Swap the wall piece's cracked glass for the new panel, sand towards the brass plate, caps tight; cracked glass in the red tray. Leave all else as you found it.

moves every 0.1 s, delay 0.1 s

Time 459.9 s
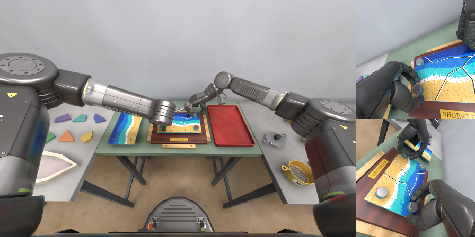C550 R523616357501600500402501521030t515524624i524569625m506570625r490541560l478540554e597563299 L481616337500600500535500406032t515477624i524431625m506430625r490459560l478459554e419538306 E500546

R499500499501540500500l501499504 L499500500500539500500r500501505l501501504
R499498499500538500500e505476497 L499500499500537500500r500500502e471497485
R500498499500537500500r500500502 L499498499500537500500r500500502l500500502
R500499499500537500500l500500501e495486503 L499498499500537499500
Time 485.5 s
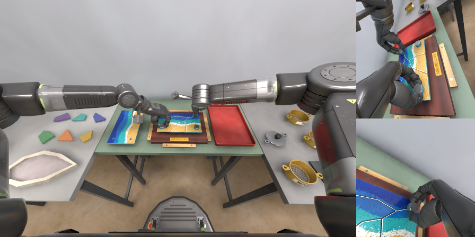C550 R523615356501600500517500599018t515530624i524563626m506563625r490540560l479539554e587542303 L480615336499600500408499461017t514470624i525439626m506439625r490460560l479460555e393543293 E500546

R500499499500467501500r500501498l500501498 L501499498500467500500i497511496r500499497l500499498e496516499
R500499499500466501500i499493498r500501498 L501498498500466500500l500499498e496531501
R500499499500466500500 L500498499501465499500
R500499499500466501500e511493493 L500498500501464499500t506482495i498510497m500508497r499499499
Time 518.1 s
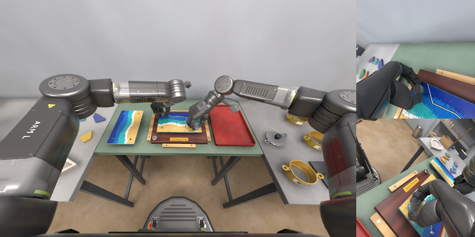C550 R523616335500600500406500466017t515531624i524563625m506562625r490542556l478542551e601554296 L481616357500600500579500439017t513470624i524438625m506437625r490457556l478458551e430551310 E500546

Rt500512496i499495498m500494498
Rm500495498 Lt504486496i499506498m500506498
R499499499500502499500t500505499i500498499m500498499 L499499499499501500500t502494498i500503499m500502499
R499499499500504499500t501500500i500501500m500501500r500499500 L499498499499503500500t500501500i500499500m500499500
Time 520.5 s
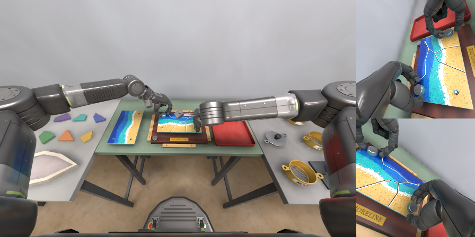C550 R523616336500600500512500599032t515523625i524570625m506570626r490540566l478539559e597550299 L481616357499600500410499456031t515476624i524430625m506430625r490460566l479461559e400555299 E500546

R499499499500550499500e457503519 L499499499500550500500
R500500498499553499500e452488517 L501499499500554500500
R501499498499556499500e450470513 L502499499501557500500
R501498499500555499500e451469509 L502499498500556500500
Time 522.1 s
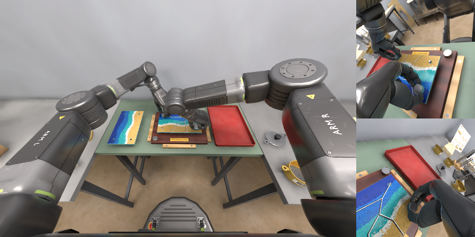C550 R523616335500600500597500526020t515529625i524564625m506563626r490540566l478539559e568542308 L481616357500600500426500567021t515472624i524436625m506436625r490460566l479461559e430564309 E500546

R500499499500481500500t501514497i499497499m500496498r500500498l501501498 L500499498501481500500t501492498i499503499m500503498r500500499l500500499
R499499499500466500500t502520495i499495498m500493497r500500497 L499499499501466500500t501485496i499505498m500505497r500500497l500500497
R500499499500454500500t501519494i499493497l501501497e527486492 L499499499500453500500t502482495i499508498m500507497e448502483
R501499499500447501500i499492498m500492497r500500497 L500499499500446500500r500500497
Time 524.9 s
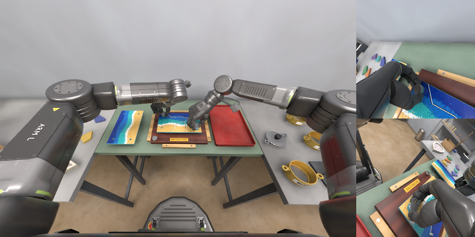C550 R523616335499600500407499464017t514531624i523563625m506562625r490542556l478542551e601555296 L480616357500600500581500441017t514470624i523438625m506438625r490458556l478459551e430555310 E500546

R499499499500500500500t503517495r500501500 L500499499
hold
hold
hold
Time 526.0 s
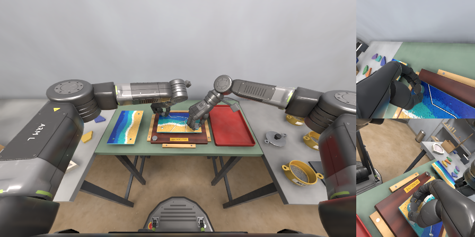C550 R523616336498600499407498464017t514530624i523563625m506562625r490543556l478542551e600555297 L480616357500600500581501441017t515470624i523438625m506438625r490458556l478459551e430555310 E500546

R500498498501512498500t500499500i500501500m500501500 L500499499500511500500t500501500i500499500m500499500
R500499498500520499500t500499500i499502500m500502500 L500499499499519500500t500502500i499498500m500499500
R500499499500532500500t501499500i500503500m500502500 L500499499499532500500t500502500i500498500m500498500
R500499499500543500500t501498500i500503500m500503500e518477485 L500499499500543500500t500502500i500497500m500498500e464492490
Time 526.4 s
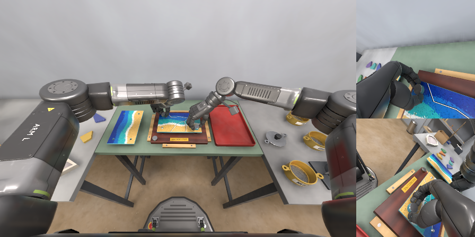C550 R523616335500600500402500482022t514528625i523564625m507564626r490543556l478542551e603554295 L481616357500600500568500427022t515472624i523436625m506436626r490458556l478459551e427554309 E500546

R500499499501544500500t501495499i500505500m500506499r500498502l500499501 L499499499500544500500t500504500i500496500m500494499r500502502l500501502
R500498499501537500500t500496499m500506499r500498506l500499503e506466492 L499498499500538500500i500496500m500493499r500502506l500501503
R499499499500532500500m500504500r500500505l500499503 L498499499500532500500m500496500l501503504
R499499499500531500500m500501500r500500503l501498506e498480498 L499499499500530499500l501501505e475497489
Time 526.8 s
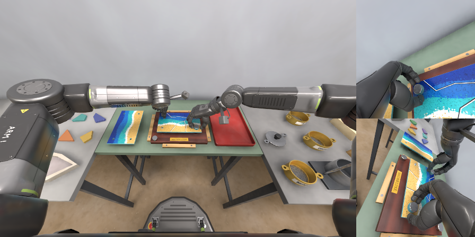C550 R523616336500600500407500536031t515524624i523569625m507570625r490541560l478541553e608544290 L481615357499600500520500402031t514476624i524431625m506430625r490460560l478460553e414552306 E500546

R499499498500531500500r500500502l501499503e502501499 L499498500500531499500i500499500r500500502
R500499498500532500500r500500502l500500503e505518499 L500499499500532499500r500500502l500500503e486496492
R500499499500533500500r500500502l500500502e502526502 L500499499500532500500r500500502
R500499500500534500500r500500502 L499499499500533500500r500500502l500500502
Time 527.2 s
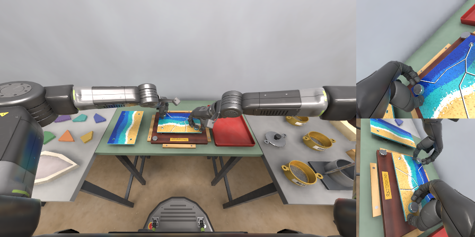C550 R523617335500600499429501571032t515523624i523570625m507570625r490541563l478540557e609542289 L481616357499600500477500403032t514476624i524430625m506430625r490460563l478461558e405551302 E500546

R500498501501537500500r500500502 L498499499500536500500r500500502e488496493
R499499500501539500500r500500502l501500501 L498500499500538499500r500500502
R498499499501539500500 L499499499500538499500
R499498499500538500500r500499501e473502519 L500497500500537499500
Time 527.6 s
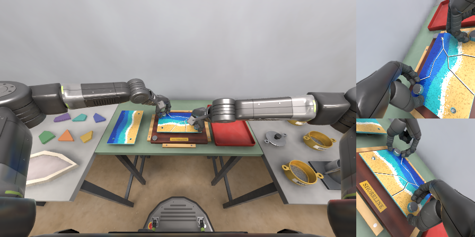C550 R523616336500600500472500596032t515523624i523570625m507570625r490541565l479539559e606548292 L481616357499600500434499425032t514476624i524430625m506430625r490460566l478461560e400549299 E500546

R500499499500536499500 L501498500500537500500e503522502
R500499500500539499500 L501499499500539500500e508537504
R500500499499543499500 L500500499500543500500e516541507
R499499499499547499500 L499500499500548500500
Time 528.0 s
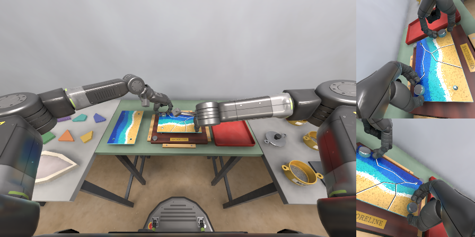C550 R523616336499600500524500597032t515523624i523570625m507570625r490540566l479539559e596550300 L481616357499600500406499467032t514476624i524430625m506430625r490460566l478461560e401557299 E500546

R500500498499551499500e456500518 L499499499500552500500
R500500498500554499500e450482516 L501498499500555500500
R501499498500556499500e448467512 L501499498500556500500
R500498499500550499500e457471507 L501499498500551500500
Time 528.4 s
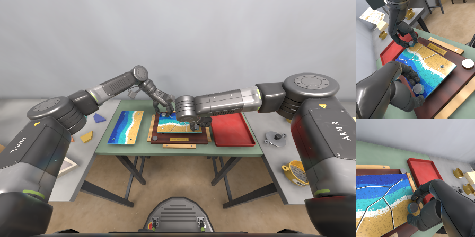C550 R523616335500600500581500559032t515523624i523570625m507570625r490540566l479539559e580549307 L481616357500600500407500536032t514477624i524430625m506430625r490460566l478461560e414565305 E500546

R500497499500531500500 L501498498500531500500
R500498499499513500500
R501499498 L499499499501502502500
hold
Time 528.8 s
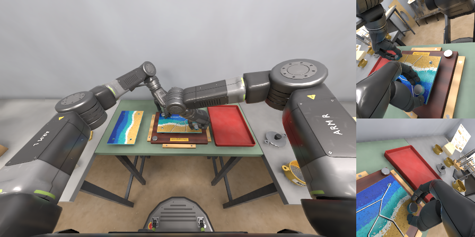C550 R523616335500600500597500525032t515523624i523570625m507570625r490540566l479539559e568542308 L481616357501600499426501567032t514477624i524430625m506430625r490460566l478461560e430564309 E500546

Ri500499500m500499500 Lt501499500i500501500m500501500
R500499500500499500500t500504500i500496500m500495500 Lt501495500i500505500m500505500
hold
R500499499i500495500m500495500 Lt500495500i500505500m500505500
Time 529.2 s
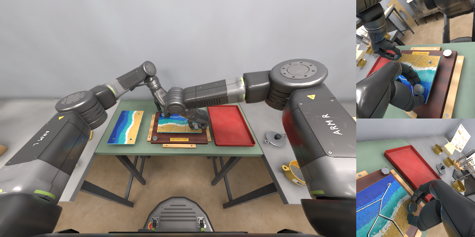C550 R523616336500600500597500526028t515525624i523568625m507568625r490540566l479539559e569542308 L481616357500600500426500567027t515474624i524433626m506432625r490460566l478461560e430564309 E500546

Rt500503500i500495500m500495500 Lt500496500i500505500m500505500
R500499498500499500500t500503500i500495500m500495500 L500498499500499500500t500496500i500505500m500505500
R500499499500498500500i500497500m500495500 L500498499500497500500t500499500i500501500m500501500
R500499499500492500500i500498499m500499499 L500499499500492500500t500493498i499503499m500503498r500500499l501500499
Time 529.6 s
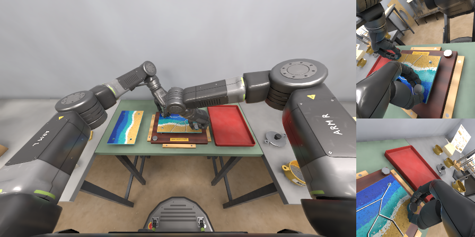C550 R523616335500600500596500527020t515528624i524563626m507563626r490540566l479539559e568542308 L481616357500600500426500567020t515471625i524437626m506436626r490460566l478461560e430564309 E500546

R500499499500484500500t501509498i499495498m499496498r500500498l500500498 L500499499500484500500t501486496i499506498m499506497r500500497l501500497e481499496
R500499499500470500500t502516495i499492497m499494496r500500497 L500499499501471500500t501482494i499509497m499508496
R500499499500457501500m500493497l501500497 L500499499501457500500t502483495r500500497
R500499499501448501500t501515496i499491498r500500497e532484489 L500499499501448500500t502483495i498510497m500508497r500500497l501500498e446499480
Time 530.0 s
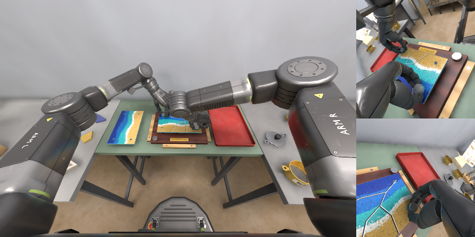C550 R523616335500600499585500553017t515530624i524562625m506561624r490540564l479539558e571541308 L481616357499600500410499543017t515469624i524437626m506438625r490460563l479461557e422564307 E500546

R500498499501446501500t501514496m500493498r500500497l501501498 L500498499500446499500l501499498
R500498499500449500500t501515496l500500498 L500498499501449499500r500500497l501500498e463484483
R500498499500454500500i498491497r500500497l500500498 L501498499501454499500t503483495r500499497l500500498
R500499499500458500500m500492497l500500498e534496483 L501498499501458499500e483475491
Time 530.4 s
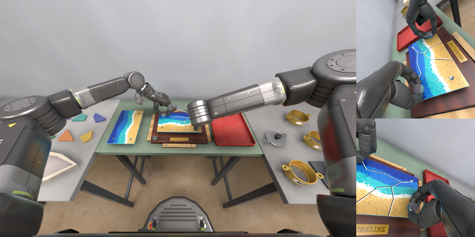C550 R523616336500600500530500595017t515530624i524562626m506562625r490540561l479540555e585535303 L481616357498600500403499475017t514469624i524437626m506438625r490460560l479460555e404561300 E500546

R500499499500461501500r500501497l500501498 L501499499500460499500r500499497l500500498
R500499499500463501500 L500498499500462499500e497475498
R500499499500464501500 L500499499500463499500
R500499498500461500500t501515495m500493497r500501498l500501498e519493485 L500499499500461500500r500499499l500499499
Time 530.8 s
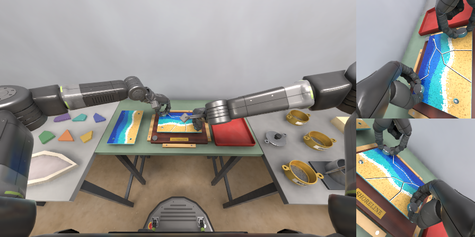C550 R523616336500600500478500598017t515530624i524562625m506561625r490541558l479540553e598534296 L481616357499600500429500430017t515470624i524438626m506438625r490459557l479460553e399552298 E500546

R500499498500457500500 L501499499500457500500
R500499498500458501500e499474491 L501498499501457500500
R500499498500466501500t500514496r499502499 L500498500501465500500r499499499l500499499
R500498499500474501500e489479499 L500498500501473500500
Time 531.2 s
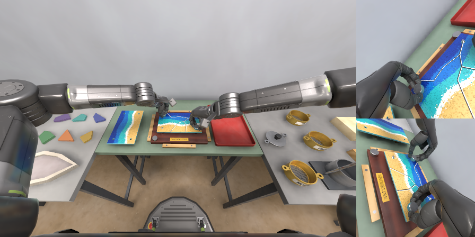C550 R523616336500600500430500571017t515530624i524563625m506562625r490541556l478541551e603529291 L481616357500600500476500403017t514470624i524438625m506438625r490458557l478459552e403550300 E500546

R499499499500478500500e500503501 L500499500500477500500
R499499499500479500500t501513496e512524501 L500499500500478500500
R500499499500477500500t501510497i499494498m500495498e520540500 L500499500500477500500
R500499499500471500500e520554501 L500499500500471500500e512501506
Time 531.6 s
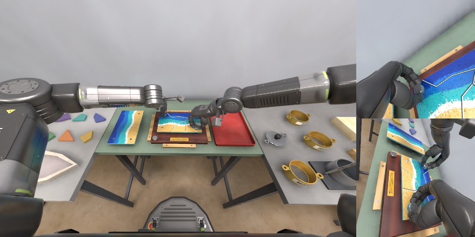C550 R523616336500600500412500547017t514530624i524562625m506561625r490543556l478541551e602528291 L481616357500600501507501400017t514470624i524438625m506438625r490458556l478459551e409550303 E500546

R500499498500465500500e513560503 L500499500499465500500e531501512
R500499498500460501500 L500499500499460501500
R500499498500454501500 L500498500499453501500
R499498498500452500500t501512497i499492498m500494498 L500499499500451500500t505482494m500506498r500499500e543509511
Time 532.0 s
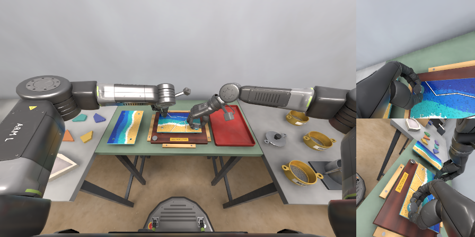C550 R523616336500600500400500501017t515530624i524562625m506562625r490543556l478541551e607549292 L481616357500600500552500415017t514470624i524439625m506438625r490458556l478459551e419551307 E500546

R499498498500467500500t501513496m500493497 L500499499500467501500
R499498498500485500500t501512497m500494498
Rt501511497i499494498
Rt501513497i498493498
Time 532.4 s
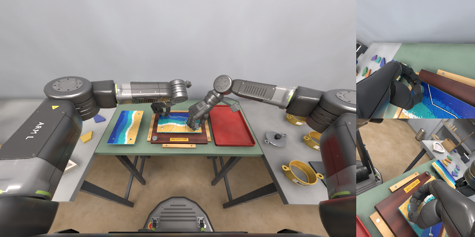C550 R523616335500600500407500464017t514529624i524562625m506562625r490543556l478541551e600554297 L481616357499600501580501440017t514470624i524438625m506438625r490457556l478459551e430553310 E500546

Rt502514496m500493497 Lt505483495
R500499499500501500500t501507499i499497499m500497499 Lt502492498i499504499m500503499
R500499499500503500500t501500500i501500500m500501500 L499499499499502499500t499500500i500499500m500499500
R500499499500509500500t500499500i501501500 L499499499499508499500t500501500
R500499499500515499500t500499500i500502500m500502500 L500499499499515500500t500501500i500498500m500498500
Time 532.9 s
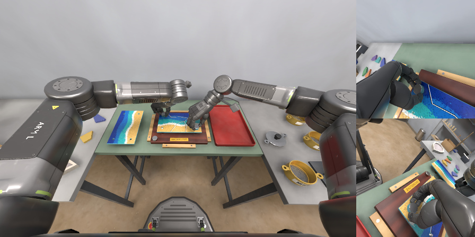C550 R523616336499600500406499465019t514528624i524562625m506562625r490543556l478541551e601554297 L481616357499600501579501439019t514471624i524438626m506437625r490457556l478459551e430553310 E500546

R500499499500527499500t500498500i500502500m500502500 L500499499500526500500t500502500i500498500m500498500
R500499499501539499500t500497500i500504500m500503500e519482485 L500499498500539500500t500503500i500497500m500497500
R500499499501545500500t501496500i500506500m500506500r500499502l501498502e517471485 L498499498500544500500t501505500i500494500m500494500r500500503l501502502
R499498499501540500500t501498500m500506500r500498506l501498505 L498498498500540500500t501503500m500495500r500500504l501502505
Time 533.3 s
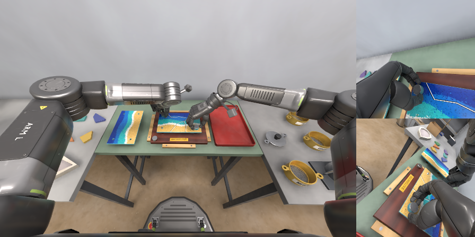C550 R523616336501600500400501498024t514526624i524565626m506565626r490543556l478541551e606551293 L481616357500600500555501416024t514473624i524435626m506435626r490457556l478459551e422552308 E500546

R499498499500534500500t501499500m500504500r500499504l500499504e501469494 L498499499500534500500m500497500r500501504l500501504e471497489
R499498499500531500500m500501500r501498504l500499503 L499499500500531500500r500502506l500501503
R500499498500531500500r500499505l500500502e500490498 L500500499500531500500l500500502
R499499497500532500500r500499505e506512499 L500499499499532500500r500502503
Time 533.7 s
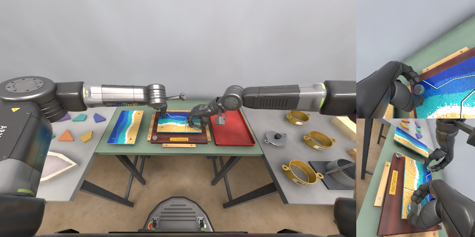C550 R523616336501600500411501546031t515524624i524570626m506570626r490541561l478540555e608539290 L481615357499600501508501400032t514476624i524430626m506430626r490458561l478460555e410550304 E500546

R499499499500532500500r500501503l501500502e506528500 L500499499499532499500r500500502l501500502e481498490
R500499500500533500500r500500502 L499499499500532499500r500500502
R500498501501536500500l500500502 L499498499500534499500r500500502l501500502e486492491
R499499500501537500500l500500502 L499499499500536500500l500500502
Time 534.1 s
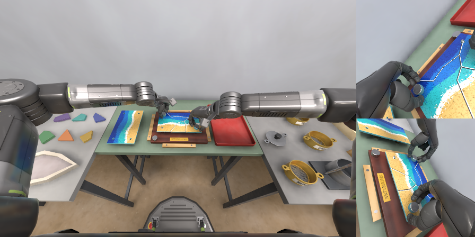C550 R523616335500600499439501579031t515524624i524570626m506570626r490541565l479539557e609545290 L481615357499600500465500406032t514476624i524430626m506430626r490459565l479461558e403549300 E500546

R499499499501538500500 L499498500500537500500
R500499500500537500500 L499498500500536500500
R500499499500536500500 L500499500500536499500
R499499499500536499500e470502519 L500499499500537500500e502529502
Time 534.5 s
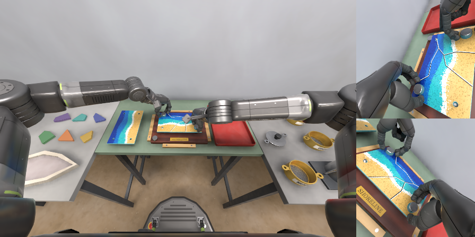C550 R523616336500600500484500599031t515524624i524570626m506570626r490540566l478539559e603549295 L481615357499600500425499433032t514476624i524430626m506430626r490460566l478461559e400549298 E500546

R499500498500540499500 L500499499500540500500e510541505
R499499499500544499500 L500499498500545500500
R500499499500549499500e458506519 L500500499500549500500
R500500499499553499500e452492518 L501499499500553500500
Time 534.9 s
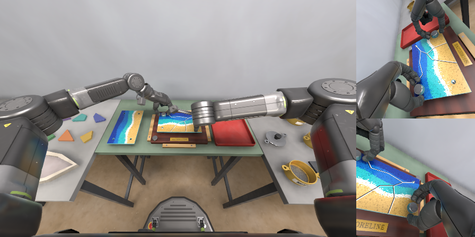C550 R523616336499600501537500593031t515524624i524570626m506570626r490540566l478539559e591550302 L481616357499600500402499481032t514476624i524430626m506430626r490460566l478461559e404561300 E500546

R500500498499555499500e450473514 L501499499500556500500
R501499499499556499500e452466509 L501499498500557500500
R501497499500543500500e464478505 L501497498500543500500
R500498498500524500500 L501498498500523501500
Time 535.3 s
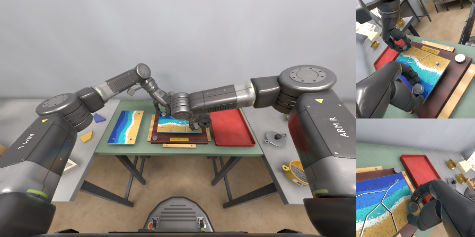C550 R523616335500600500589500545031t515524624i524570626m506570626r490540566l478539559e573544308 L481616357500600500414500551032t514476624i524430626m506430626r490460566l478461559e423564307 E500546

hold
R500498499
hold
Rt500503500i500496500m500496500 Lt501496500i500504500m500504500
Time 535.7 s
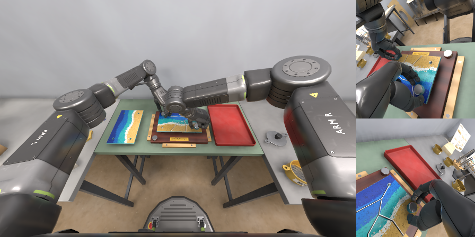C550 R523615335500600500597500525031t515524624i524570626m506570626r490540566l478539559e568541308 L481615357500600500426500568032t514476624i524430626m506430626r490460566l478461559e430562309 E500546

Rt500505500i500494500m500494500 Lt501495500i500506500m500506500
Lt500495500i500506500
Rt500504500i500494500m500494500 Lt500495500i500506500m500506500
R500499499500499500500t500504500i500494500m500494500 L500499499t500496500i500506500m500506500
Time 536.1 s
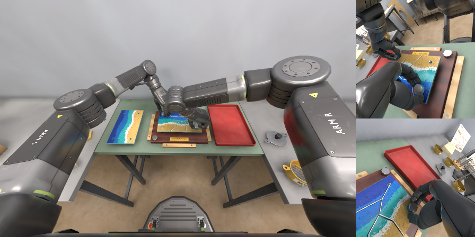C550 R523615335500600500597500526022t515527624i524565626m506565626r490540566l478539559e568541308 L481615357499600500426500567022t515472624i524435626m506435626r490460566l478461559e430562309 E500546

R500499499500498500500t500499500i500496500m500494500 L500499499500498500500t500501500i500504500m500503500
R500499499500496500500t501504499i499497499m500498499 L500499499500496500500t501493498i499504498m500503498r500500499l501500499
R500499499500489500500t501511497i498495498m500496497r500500497l500500498 L499499499500489500500t501486496i499506498m500505497r500500497l501500497e487499496
R499499499500480500500t502519495i498492497m500494496l501500497 L499499499501480500500t502481494i498508497m500507496
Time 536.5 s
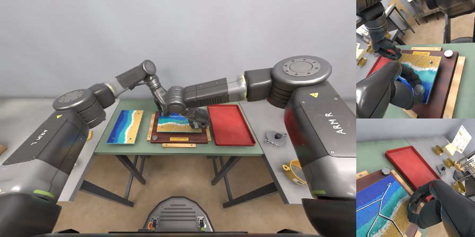C550 R523615335500600500596500528020t515527625i524562626m506562626r490540566l478539559e568540308 L481615357499600500425500566020t515472625i524438626m506438626r490460566l478461559e429563309 E500546

R500499499500465500500t501518495r500500497 L500499499501465500500r500500497
R500499499500453500500t501518495i499491497m499492497r500500497l501501497e528487491 L500499499501452500500i498510497m500509497r500500497l501499498e448501482
R500499499500446500500t500512497i499493498m500494498r500500497 L500499499500445499500l501499498
R500499499500447501500t501514496i499492498m500493498l500500498e539488486 L500498499501447499500i498511497r500500497l500499498e456486481
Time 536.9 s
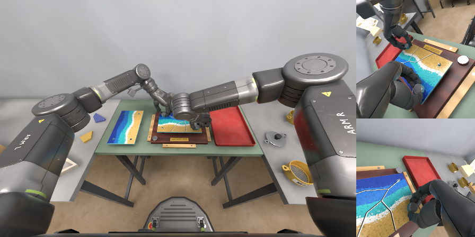C550 R523616335500600499575500566017t515530624i524562626m506562625r490540563l479539556e575538306 L481616357498600500404498528017t515469624i524437626m506438625r490460563l479461556e415563305 E500546

R501499499500451501500t501516495i498491497m500492497r500500497l500500498 L500499499501452499500e468478485
R501499499500457501500t501517495l500500498 L500499499501457499500r500500497l500500498
R500499499500461500500i498490497r500501497l500501498 L500499499500460499500
R500499499500463500500l500501498e529499484 L500499499500462499500r500499497l500499498e494476496
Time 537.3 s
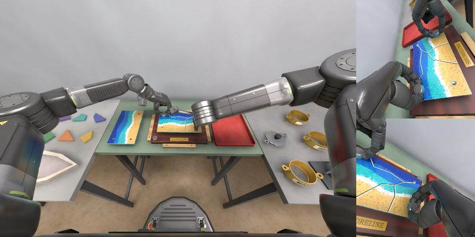C550 R523616336500600499518501598017t515530624i524562626m506562625r490540559l479540553e590534301 L481616357499600500407499463017t515470624i524438626m506438626r490460560l479460554e401556299 E500546

R500499499500464501500 L500499499500464500500
R500499499500465501500t500512497i499493498m500494498r500501498l500501499e523496484 L500499499500464500500e507482503
R500499499500462501500l500501499 L500499499500461500500r500499499l500499499
R500500498500458500500t500511497e510485488 L500499499501458500500
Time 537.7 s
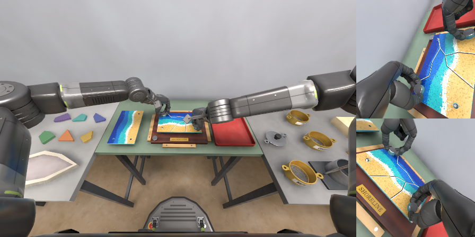C550 R523616336500600499469501595017t515530624i524562626m506562625r490541557l478541552e600534294 L481616357499600500436499423017t515470624i524438626m506438626r490459557l478459552e400548298 E500546

R500499498500459501500t500513496i498492497m500493497r499502499e497474492 L500499499501459500500
R500499498500467501500t500515496i498491497 L500499499501467500500t503483495r499499499
R500499499500475501500t501516495i498490497m500491496e492485499 L500499499500473500500
R500499499500478500500e505508500 L500499499500477500500
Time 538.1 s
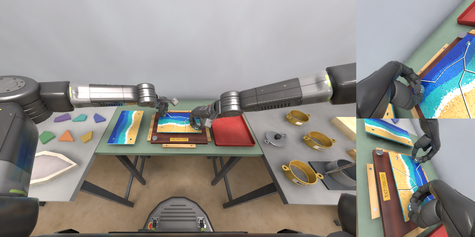C550 R523616335500600500426501567017t515530624i524562626m506562626r490543556l478542551e601525291 L481616357499600501483501402017t514470624i524438626m506438626r490458556l478458551e406548301 E500546

R499499499500479500500t501513496i498491497m500493497e516528500 L500499499500478500500
R499499499500476500500t501511497i499493498m500494498e521543500 L501499499500476500500
R499499499500470500500e519556501 L500499499500470500500e513500506
R500499498500464501500e510559504 L500499499500465500500
